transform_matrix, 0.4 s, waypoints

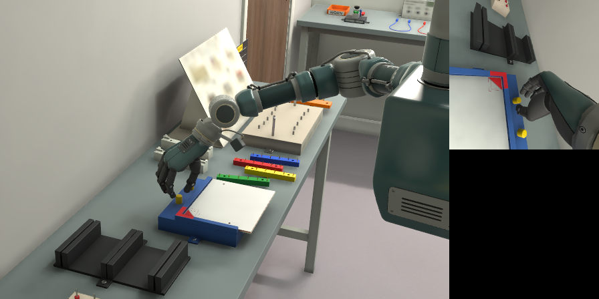R 629 -147 73, 16 -8 -98, 49 87 0, 25, tips 15 27 124, 21 67 126, 4 67 125, -13 68 122, -27 69 109. Base. Camera -92 982 815, 43 -80 -43, -87 -49 4
matrix: -0.858 0.490 0.156 0.629 0.483 0.872 -0.083 -0.147 -0.176 0.004 -0.984 0.073; gripper: 0.025; thumb: 0.015 0.027 0.124; index: 0.021 0.067 0.126; middle: 0.004 0.067 0.125; ring: -0.013 0.068 0.122; little: -0.027 0.069 0.109
base: 0.000 0.000 0.000

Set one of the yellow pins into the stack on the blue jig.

matrix: -0.858 0.489 0.157 0.629 0.482 0.872 -0.083 -0.147 -0.177 0.004 -0.984 0.056; little: -0.028 0.069 0.109
